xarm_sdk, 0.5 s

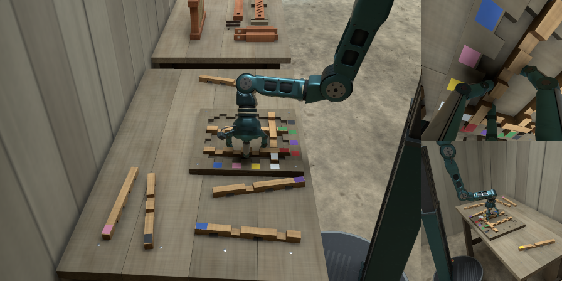R 389 89 20, 4 -11 -99, 34 -93 12, 70, tips 0 -4 150, 54 31 155, -54 31 155. Base. Camera 7 1119 890, 36 -72 -60, -91 -42 -4
arm.set_servo_cartesian([389.3, 89.2, 19.9, 173.2, 0.0, 20.1])
arm.set_gripper_position(401)
arm.move_thumb(0.0, -4.3, 150.0)
arm.move_index(54.1, 31.2, 155.4)
arm.move_middle(-54.3, 31.3, 155.4)
base.move(0.0, 0.0, 0.0)

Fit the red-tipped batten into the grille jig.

arm.set_servo_cartesian([389.1, 89.4, 20.0, 173.2, -0.1, 20.1])
arm.set_gripper_position(523)
arm.move_thumb(0.0, -14.9, 151.0)
arm.move_index(64.2, 37.1, 153.4)
arm.move_middle(-65.5, 37.2, 153.4)
